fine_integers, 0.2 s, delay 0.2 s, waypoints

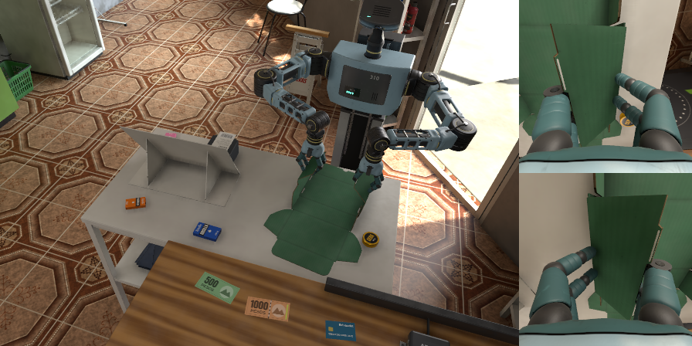R 462 -94 950, 0 -2 -100, 3 100 -2, 27, tips 18 -20 130, 19 24 131, -19 23 131, -19 -20 130. L 470 134 951, 1 2 -100, 3 100 2, 19, tips 19 20 130, 19 -16 129, -19 -15 129, -19 19 129. Base. Camera 1630 185 2022, -67 -28 -68, -41 91 2
46151,-9376,95025,493,31385,-275,2706,1829,-1961,13009,1857,2365,13125,-1857,2335,13116,-1857,-1959,13021,46973,13407,95102,477,31336,239,1908,1862,1978,12955,1857,-1550,12912,-1857,-1492,12916,-1857,1854,12918,0,0,0

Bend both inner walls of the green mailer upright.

45938,-16450,94327,495,31368,1318,2622,1828,-2129,13142,1857,2322,13133,-1857,2317,13118,-1857,-1886,13100,47292,20407,94391,473,31395,-1292,2665,1862,2305,13114,1857,-2059,13066,-1857,-1913,13097,-1857,2154,13018,10,0,2
